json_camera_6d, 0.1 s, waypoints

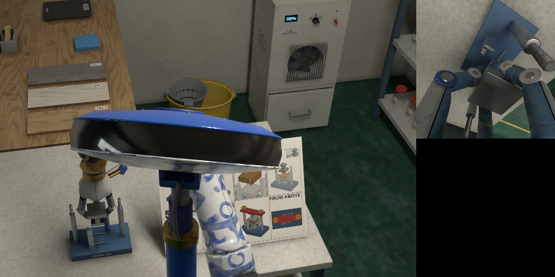R -307 203 1676, -7 72 69, 20 69 -70, 7, tips 0 -5 144, 11 6 144, -15 8 144. Base. Camera 1362, 2 -77 -64
{"arm": {"position": [-0.307, 0.203, 1.676], "rotation": [0.978, -0.083, 0.192, 0.195, 0.688, -0.699], "gripper": 0.007, "thumb": [0.000, -0.005, 0.144], "index": [0.011, 0.006, 0.144], "middle": [-0.015, 0.008, 0.144]}, "base": [0.000, 0.000, 0.000]}

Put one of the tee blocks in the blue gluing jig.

{"arm": {"position": [-0.307, 0.201, 1.675], "rotation": [0.979, -0.085, 0.187, 0.193, 0.688, -0.700], "gripper": 0.000, "thumb": [0.002, 0.002, 0.140], "index": [-0.004, 0.002, 0.137], "middle": [-0.003, 0.005, 0.139]}, "base": [0.000, 0.000, 0.000]}
